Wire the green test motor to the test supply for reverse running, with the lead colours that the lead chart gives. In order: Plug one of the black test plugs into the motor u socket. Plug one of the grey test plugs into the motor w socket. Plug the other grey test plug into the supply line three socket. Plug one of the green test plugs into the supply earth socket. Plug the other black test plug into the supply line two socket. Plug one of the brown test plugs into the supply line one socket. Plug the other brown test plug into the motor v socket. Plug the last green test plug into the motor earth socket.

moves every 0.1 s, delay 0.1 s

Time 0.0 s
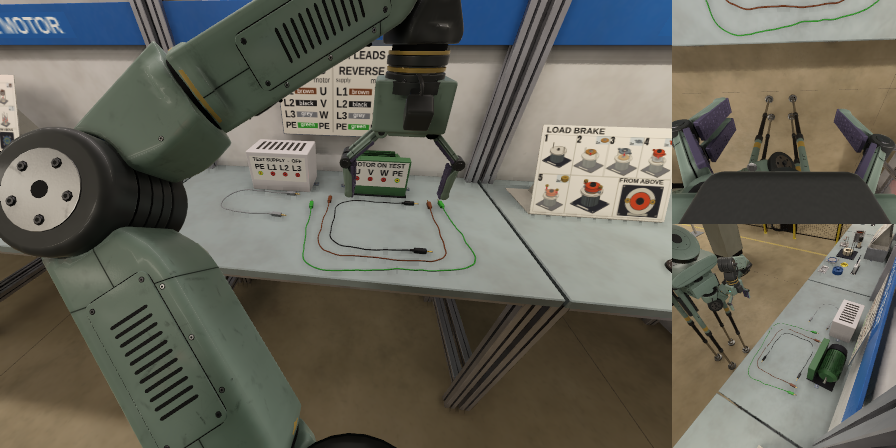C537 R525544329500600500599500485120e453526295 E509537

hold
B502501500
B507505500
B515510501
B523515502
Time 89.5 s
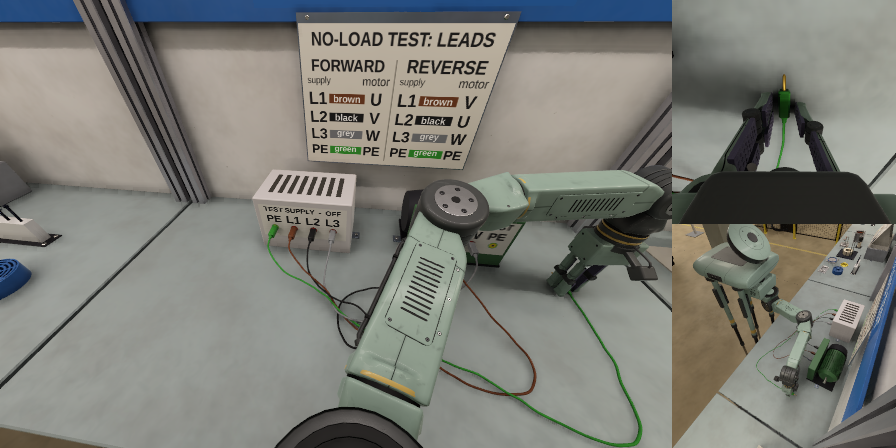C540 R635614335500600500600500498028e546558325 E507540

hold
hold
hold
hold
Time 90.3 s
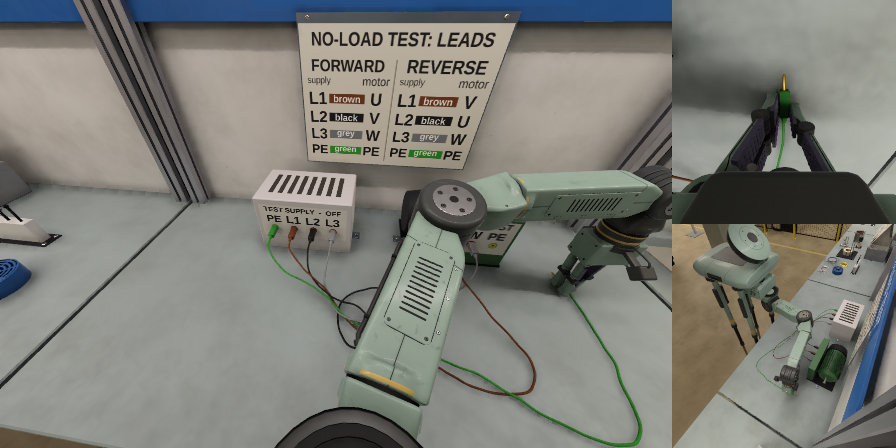C540 R635614335501600500600499498013e545558325 E507540

R499480500
R497468500
R487459498
R476459497500502501500
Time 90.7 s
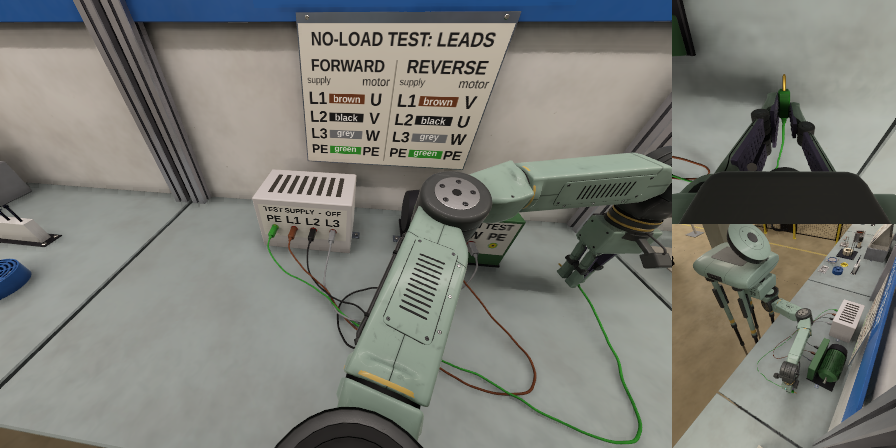C540 R634603335501600500600499498013e545554324 E507540

R462466496500503501500e465476506
R452477495500503501500
R445487494500504501500
R444496494499504501500
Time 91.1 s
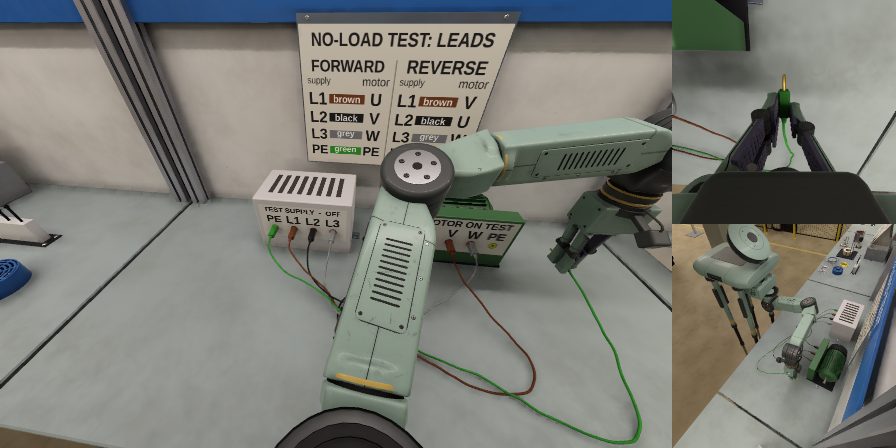C540 R617591333501600501600499494013e530545326 E507540

R448503496499503501500
R455506500499503501500
R469511507
R483516512499501501500
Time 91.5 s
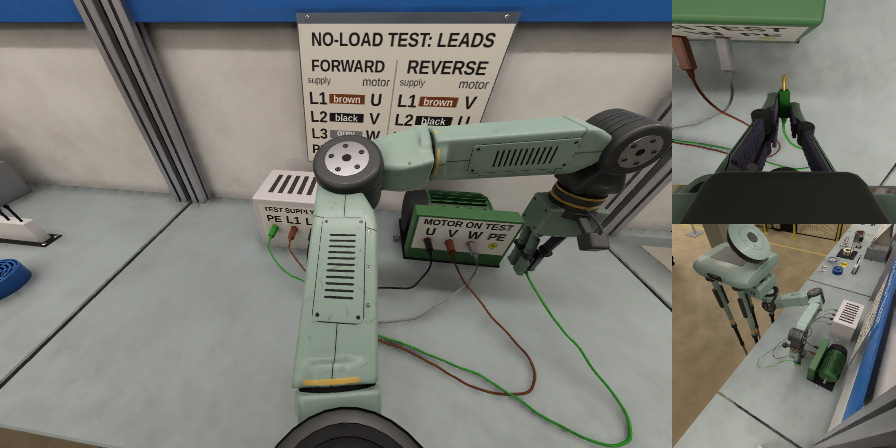C540 R596592332501600501599500489013e508543329 E507540

R493514511499501501500
R499508507
R500504504
hold
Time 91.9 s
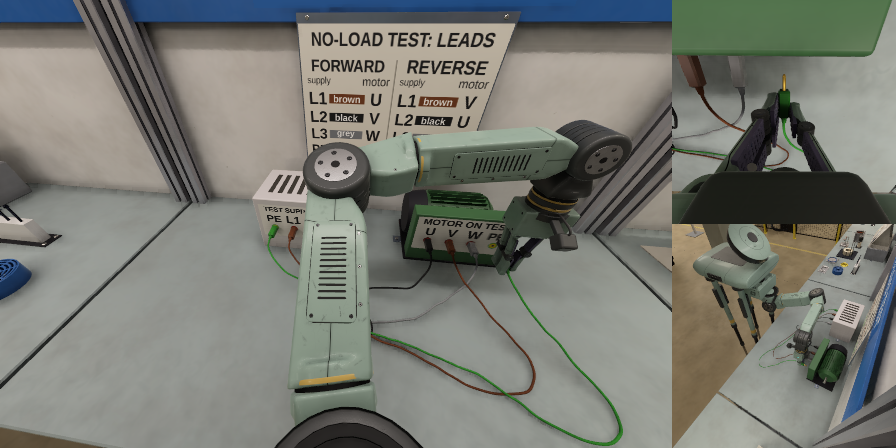C540 R593596336500600500599500488013e504546331 E507540

hold
hold
R500500501
R500500504
R501500505
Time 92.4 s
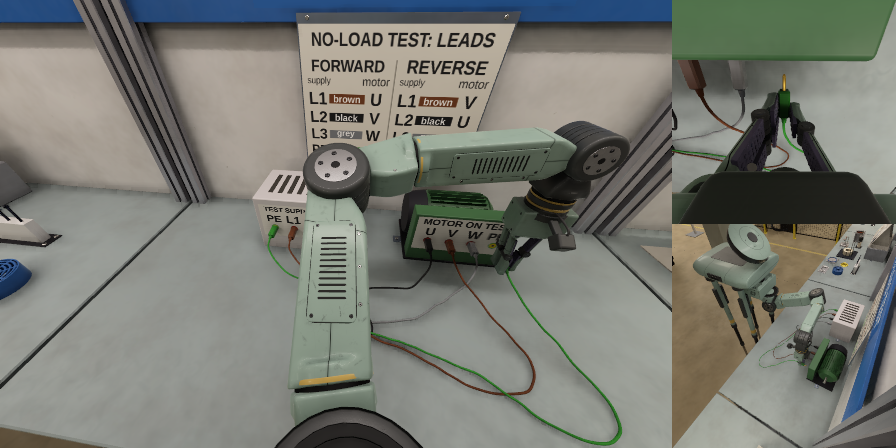C540 R593597337500600500599500488013e504547331 E507540

R501500505
R501500506
R501500506
R501500506
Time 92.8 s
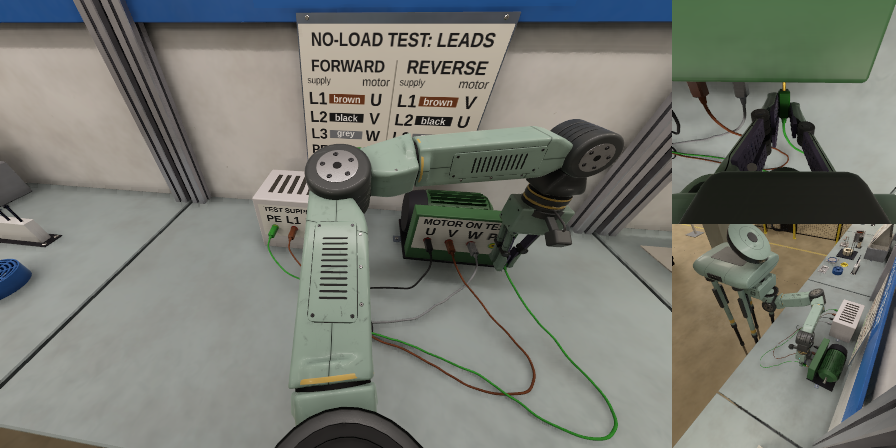C540 R594597340500600500599500488013e504547331 E507540

R501500505
R500500505
R500500506
R501500506
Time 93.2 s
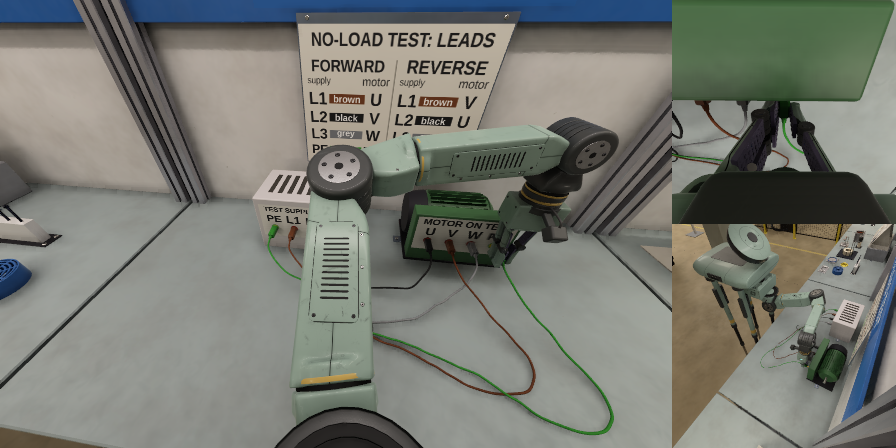C540 R594597342500600500599500488013e505547331 E507540

R501500507
R501500506
R501500508502500499500
R501500508
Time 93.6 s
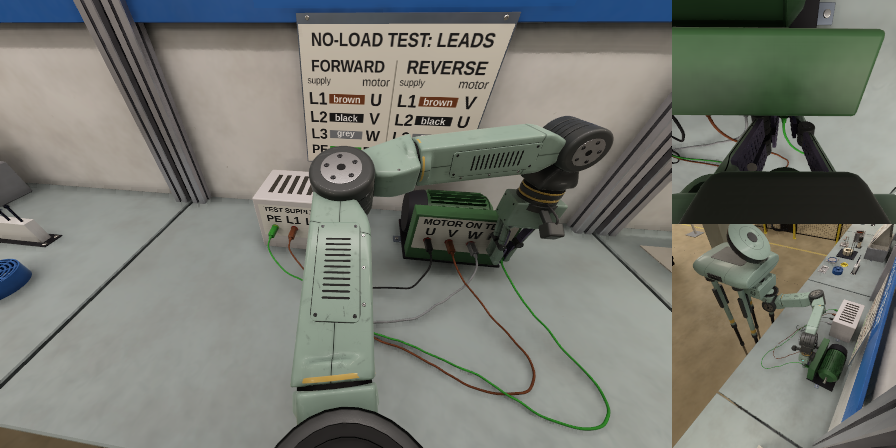C540 R594597344500600500599500488013e506548331 E507540

R501500508
R501501509502500500500
R501501510
R501501509
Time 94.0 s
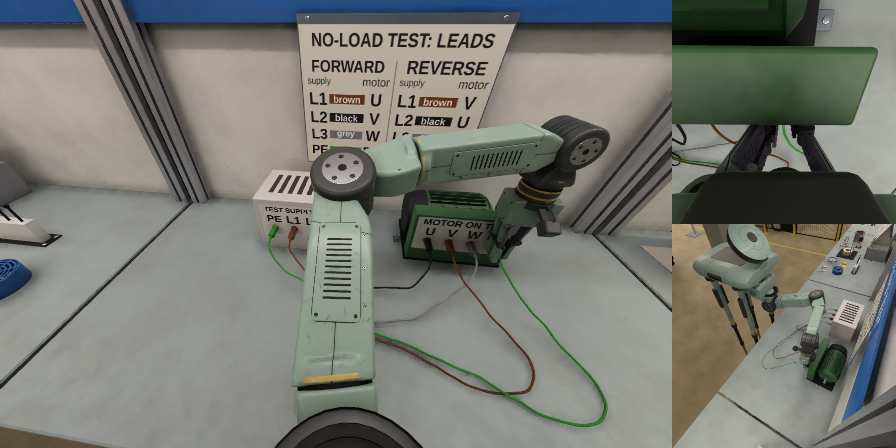C540 R594597346500600501599501488013e506548332 E507540

hold
hold
R500500503501500499500
R500500500500500499500
R500500499
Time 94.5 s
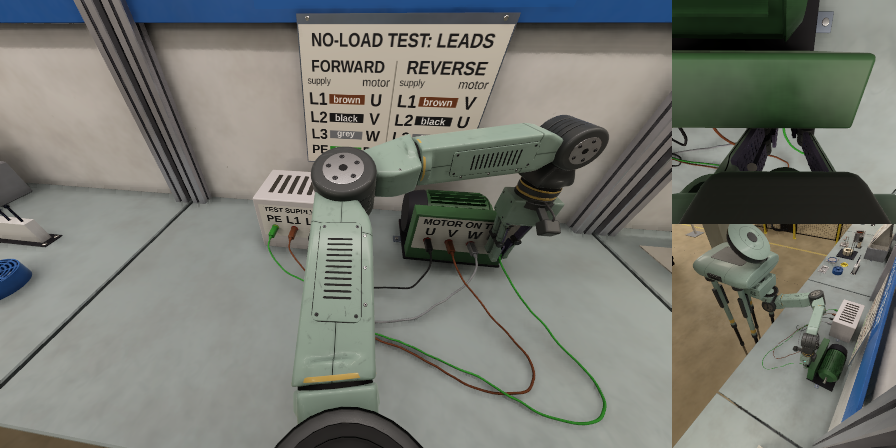C540 R594597346500600500599500488013e506548332 E507540

R500500498
hold
hold
hold
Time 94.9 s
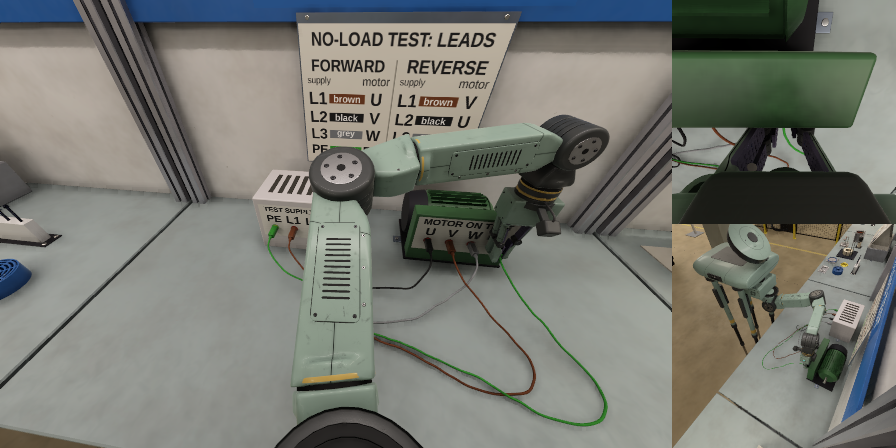C540 R594597346500600501599500488013e506548332 E507540

R500500500500500500500
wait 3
R500500499500500500521
hold
hold
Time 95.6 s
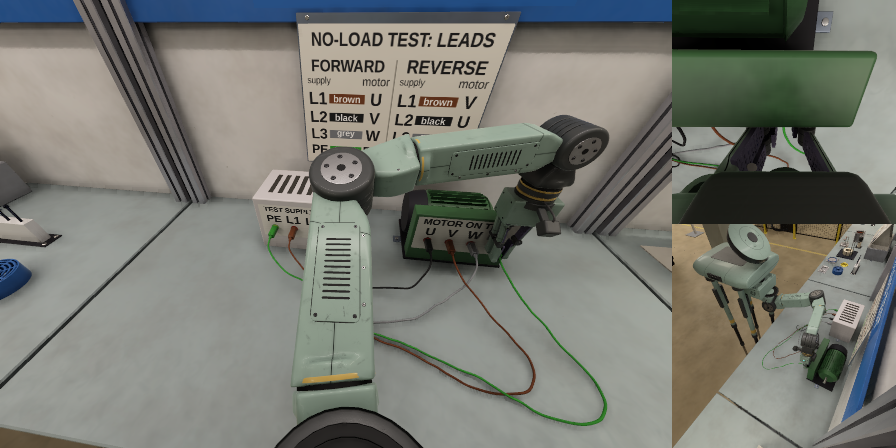C540 R594597345500600500599500488017e506548332 E507540

hold
hold
hold
R500499499500500500516
R499497496
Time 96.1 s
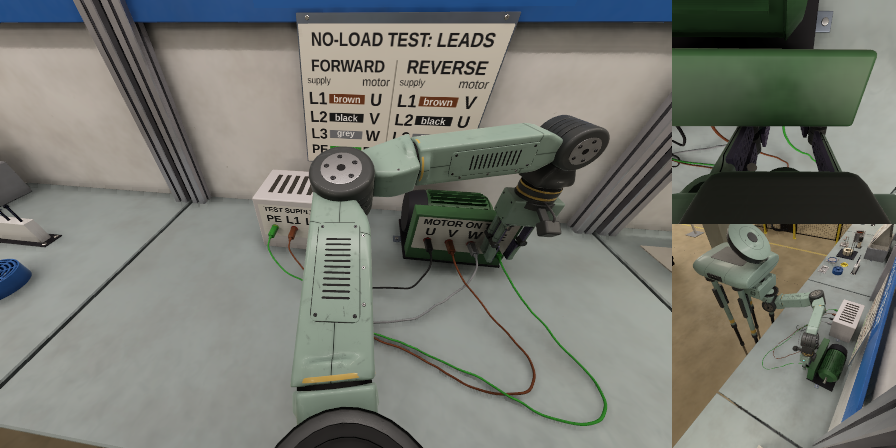C540 R594597345500600501599500488034e506548332 E507540

R499491488499500500500
R498482477
R496473468
R495467461
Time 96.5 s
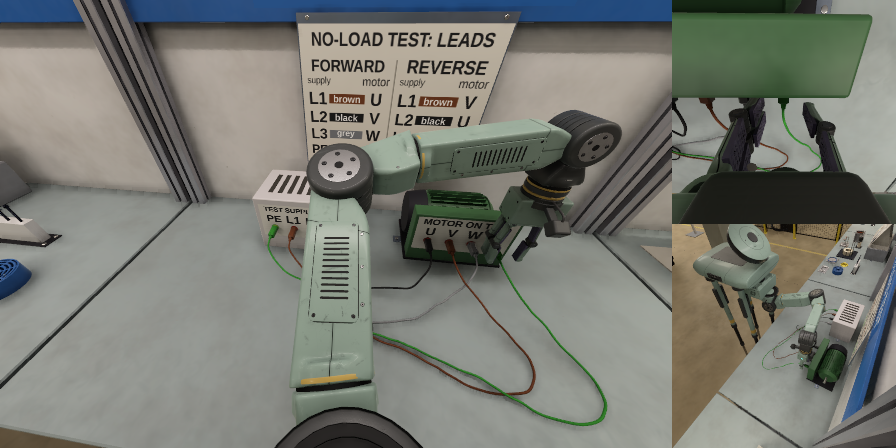C540 R594593340501600500599499488050e505546331 E507540

R495465459
R496468461e501485493
R496474468e505497499
R498484481e506502501
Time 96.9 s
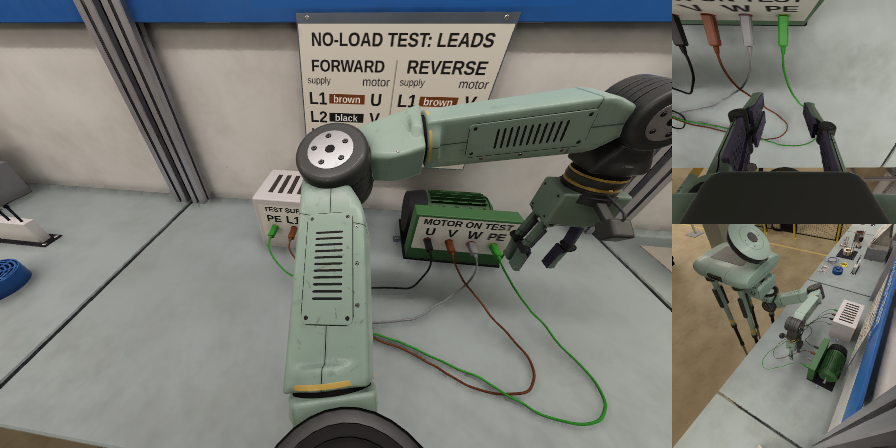C540 R592579324501600500599499488050e504538327 E507540

R499493491
hold
hold
hold
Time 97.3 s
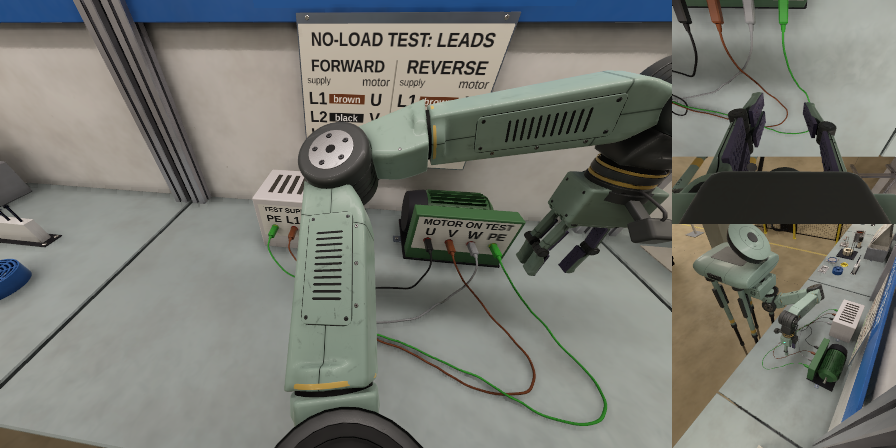C540 R591574318500600500599500488050e505538327 E507540

R500500500
hold
hold
hold
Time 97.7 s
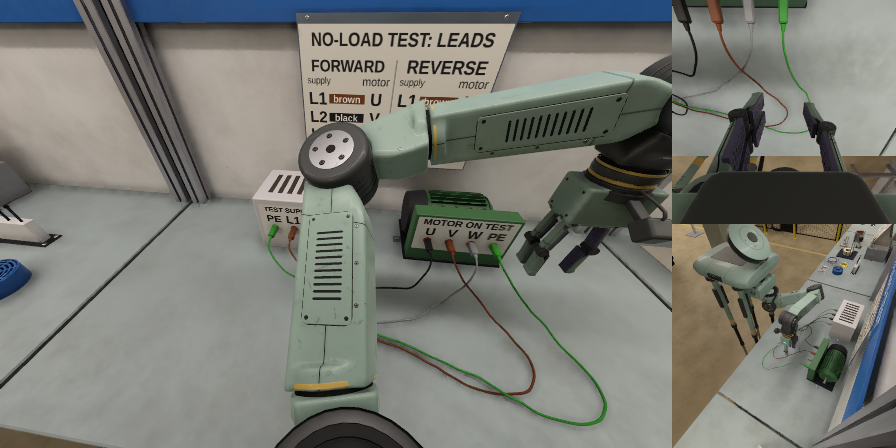C540 R591574318500600500599500488050e505538327 E507540

hold
hold
hold
hold
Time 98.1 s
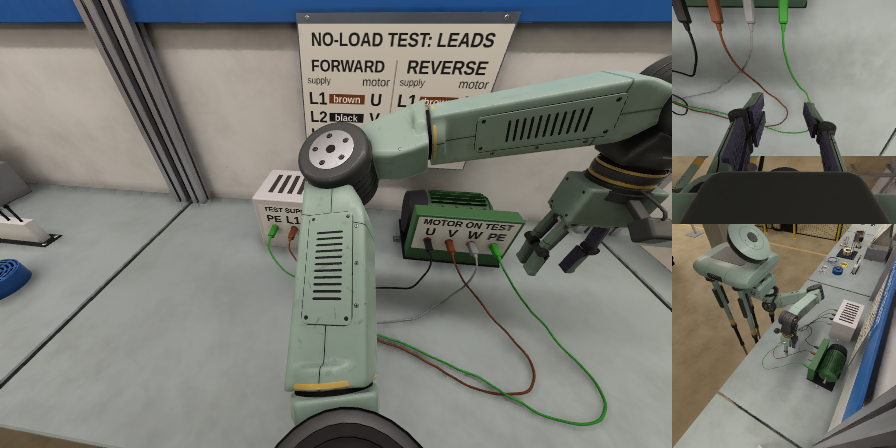C540 R591574318500600500599500488050e505538327 E507540

done
